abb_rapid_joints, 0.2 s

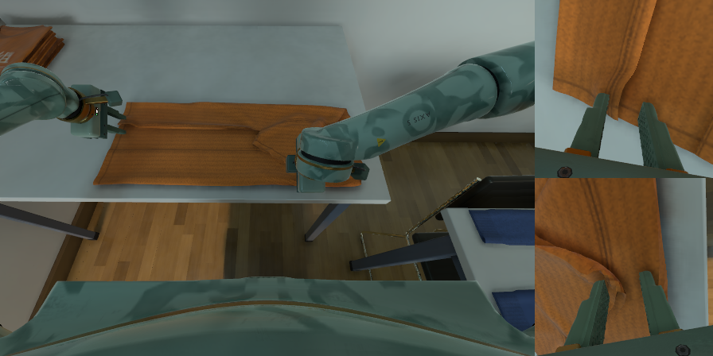R joints 102 25 -114 130 -157 96 -7, 419 -82 36, 39 0 -92, -92 -1 -39, 30. L joints 62 69 -61 102 79 -72 -35, 564 404 32, 45 0 -89, -89 0 -45, 30. Torso joints 238. Base. Head 0 63. Camera 173 0 472, 45 0 -89, 0 -100 0
T_ROB_R: MoveAbsJ [102.1,25.3,-113.6,129.9,-157.2,95.8,-6.7], vmax, fine, tool0;
T_ROB_R: g_MoveTo 30.5;
T_ROB_L: MoveAbsJ [61.9,68.9,-61.1,101.9,79.4,-71.7,-35.4], vmax, fine, tool0;
T_ROB_L: g_MoveTo 29.6;
Set_torso [238.2];
Set_base [0.0,0.0,0.0];
Set_head [0.0,62.9];

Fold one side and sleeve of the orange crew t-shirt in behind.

T_ROB_R: MoveAbsJ [102.2,25.6,-112.6,130.7,-154.8,96.0,-7.2], vmax, fine, tool0;
T_ROB_R: g_MoveTo 33.5;
T_ROB_L: MoveAbsJ [62.3,69.9,-61.2,103.3,81.6,-73.7,-34.7], vmax, fine, tool0;
T_ROB_L: g_MoveTo 32.6;
Set_base [-0.1,0.0,0.0];
